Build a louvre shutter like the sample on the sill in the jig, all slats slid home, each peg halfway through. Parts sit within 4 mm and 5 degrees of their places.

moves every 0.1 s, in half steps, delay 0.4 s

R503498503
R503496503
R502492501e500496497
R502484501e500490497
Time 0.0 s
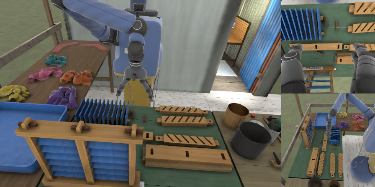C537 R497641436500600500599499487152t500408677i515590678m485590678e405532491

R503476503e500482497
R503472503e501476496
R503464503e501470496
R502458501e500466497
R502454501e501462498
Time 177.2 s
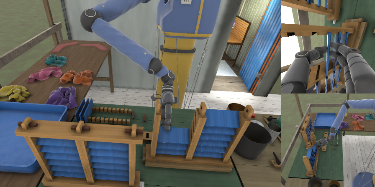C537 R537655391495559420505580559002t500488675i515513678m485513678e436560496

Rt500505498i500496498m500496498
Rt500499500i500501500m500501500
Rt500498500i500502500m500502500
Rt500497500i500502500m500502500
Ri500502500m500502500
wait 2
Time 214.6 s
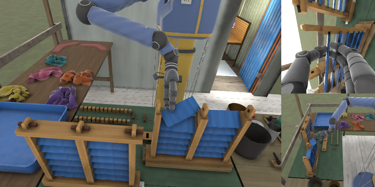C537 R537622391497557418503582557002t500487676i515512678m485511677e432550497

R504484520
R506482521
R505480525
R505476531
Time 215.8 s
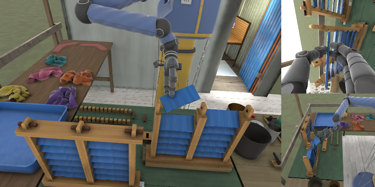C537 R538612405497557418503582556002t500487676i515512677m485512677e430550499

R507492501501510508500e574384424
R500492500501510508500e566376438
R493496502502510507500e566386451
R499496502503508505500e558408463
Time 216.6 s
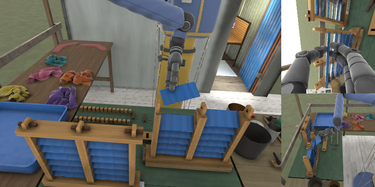C537 R539610410484556419503583556002t500487676i515512677m485512677e454516474

R506496500502514510500e632410463
R504496498504516511500e634426470
R503498500502518513500e630442475
R503498500502518513500e629454482
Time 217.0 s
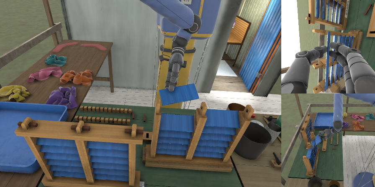C537 R538610409478555420503583556002t500487676i515512677m485512677e472497466

R504500498502516513500e620466487
R506500500502516513500e606474491
R504498501502514510500e583484495
hold
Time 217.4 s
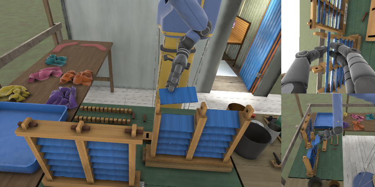C537 R538610408465554423502582557002t500487676i515512677m485512677e501480459

hold
hold
R503498503
hold
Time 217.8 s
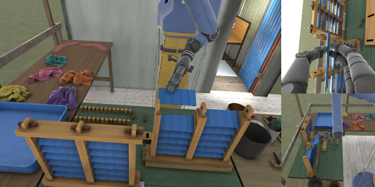C537 R538610408454552428502582557002t500487676i515512677m485512677e525473458

R507498504
R507498504
hold
hold
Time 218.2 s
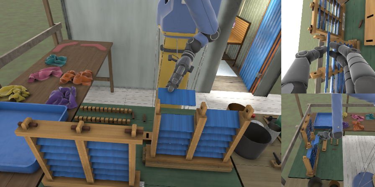C537 R538610408454552428502582558002t500487676i515512677m485512677e526473458

hold
R501502498500498497500e496498502
R502506494500498494500e497492503
R505508491500498494500e497490503
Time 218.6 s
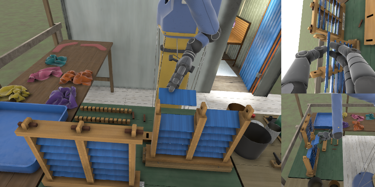C537 R539610408454552428502582558002t500487676i515512677m485512677e527473458

R504508493500496494500e492492503
R504504495e490496502
hold
hold
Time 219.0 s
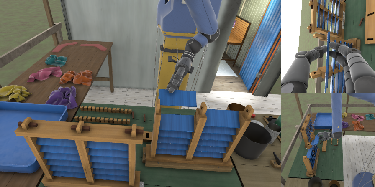C537 R539612407456553428503582557002t500487676i515512677m485512677e527472458

hold
hold
hold
R502498504
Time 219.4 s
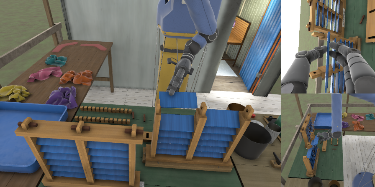C537 R539613405458554427504582558002t500487676i515512677m485512677e528471459

hold
hold
R500496503
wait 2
R503500500
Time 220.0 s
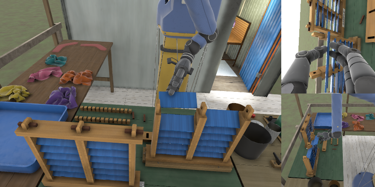C537 R539613406458554427504582558002t500487676i515512677m485512677e528471459

R501502496
R501504493
R500504494
R501502496
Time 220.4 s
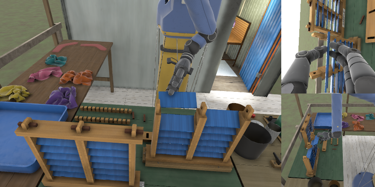C537 R539613406458554427504582558002t500487676i515512677m485512677e527470459

R502502494
R502504491
R501504493
R503502497
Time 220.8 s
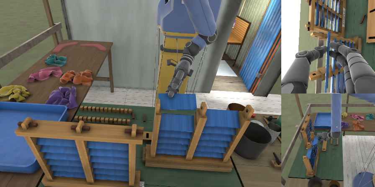C537 R538615404458554427504582558002t500487676i515512677m485512677e527472458

hold
Rt500519491m500484493
hold
hold
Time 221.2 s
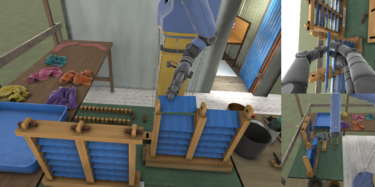C537 R538616402458554427504582558002t500487676i515512677m485512677e526473458

R504502495502504501500
R506508487502506504500
R506512478500506503500
R502516476
R501518474
R501518472e498524493
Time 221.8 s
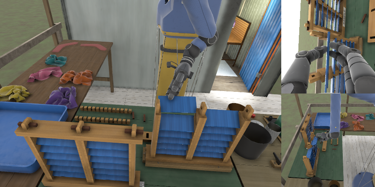C537 R538616401457554428504581558002t500487676i515512677m485512677e526474458

R501514477500500500500
R502510486
R502504494
R503500500
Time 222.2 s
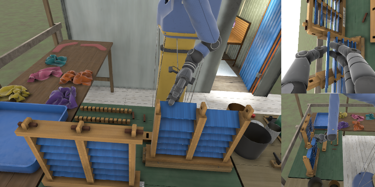C537 R538620395454554429505581558002t500487676i515512677m485512677e528479456

hold
hold
Rt500510496i500491496m500492497
Rt500501500i500499500m500499500
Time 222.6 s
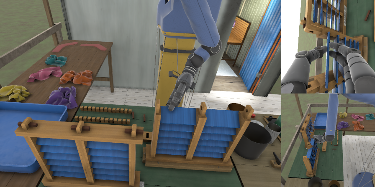C537 R538623391454554429505581558002t500487676i515512677m485512677e528481455

Rt500499500i500502500m500501500
Rt500498500i500503500m500503500
Rt500497500i500503500m500503500
Rm500503500
Rt500498499i500501500
Ri500501500
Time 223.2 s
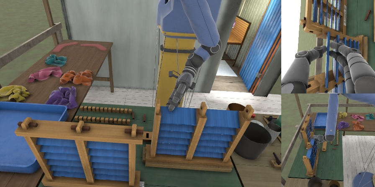C537 R538623391454554429505581558005t500485677i515513677m485513678e528481455

R504488514t500499500i500501500m500501500
R505474536i500502500
R500468555503500500500
R484474568508498497500t500499500
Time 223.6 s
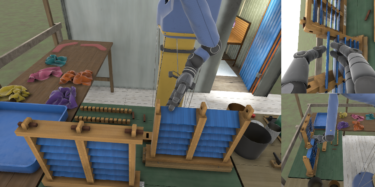C537 R538624391454554429505581558011t500483676i515515677m485516678e528481455

R462498560515496495500t500491500i500509501m500509500
R439534537522496490500t500483500i500517501m500517500e377492520
R426558518527494487500t500476500i500524500m500523500e350508527
R424564514529492485500t500479500i500522500m500522500e338520534
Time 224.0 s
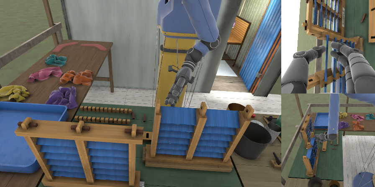C537 R538619399455555430505580560013t500482677i515517677m485517678e527477457

R427564514529492485500t500486500e336530543
R430562514529492485500e338540550
R429564515530492484500e347548555
R424566514528492482500e355552560
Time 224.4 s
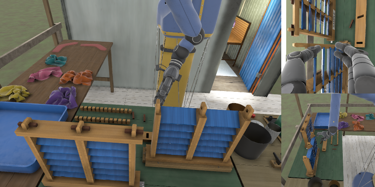C537 R524628407462569438508569572049t500463677i515535678m485534678e505474460

R422570514528492482500e377556557
R423568513528492482500e392560555
R426568512530492484500e391582559
R424566511529492485500e387608566
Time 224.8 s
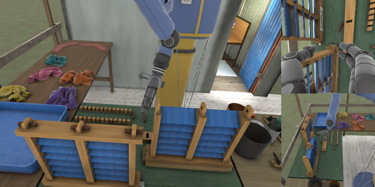C537 R509643410472584453510551586069t500453677i515545678m485545678e474481469

R422570514527492484500e404616562
R422572514527492484500e427616554
R426572512527492484500e448614542
R440564511522494487500e470602529
